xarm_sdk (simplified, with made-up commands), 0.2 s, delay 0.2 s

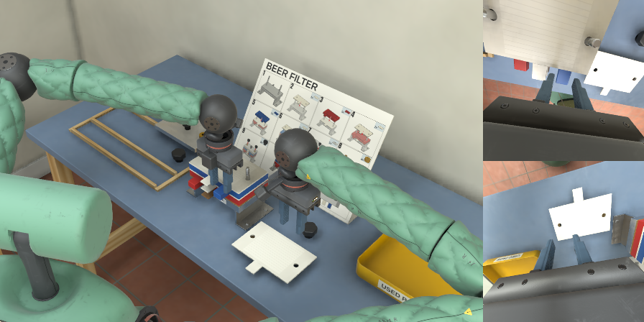R 519 -305 153, 0 0 -100, 42 91 0, 36. L 616 -98 136, 0 0 -100, -42 -91 0, 35. Camera -460 -528 1145, 73 26 -63, 32 -95 -1
right.set_servo_cartesian([519.0, -304.8, 153.4, -179.8, -0.1, 155.3])
right.set_gripper_position(275)
left.set_servo_cartesian([616.1, -98.2, 135.6, -179.9, 0.2, -24.6])
left.set_gripper_position(273)

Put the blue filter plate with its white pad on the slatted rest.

right.set_servo_cartesian([519.3, -304.6, 153.4, -179.8, -0.1, 155.3])
left.set_servo_cartesian([615.6, -97.5, 109.8, -180.1, 0.2, -24.6])
